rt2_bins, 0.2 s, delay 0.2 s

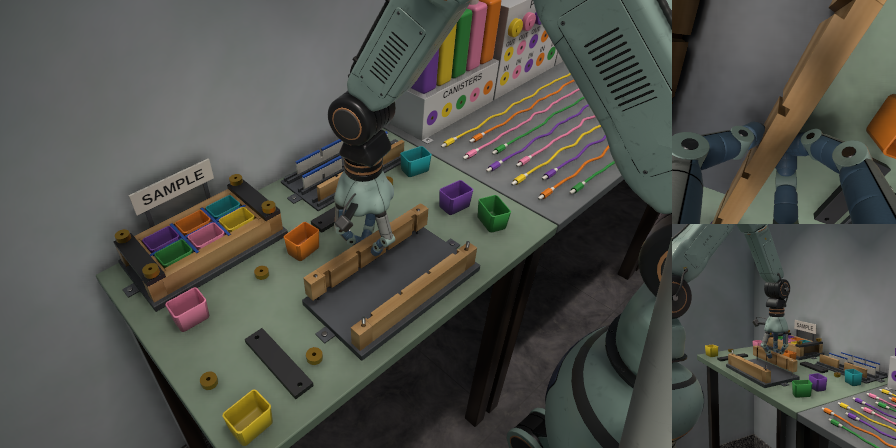R 409 80 844, -1 0 -100, 100 -4 -1, 10, tips 0 -25 146, 6 4 144, -4 4 145. Base. Camera -93 534 1496, 59 -46 -67, -65 -76 -5

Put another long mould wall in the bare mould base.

0 128 128 125 128 128 128 208 128 128 128 128 128 128 128 128 128 128 128 128
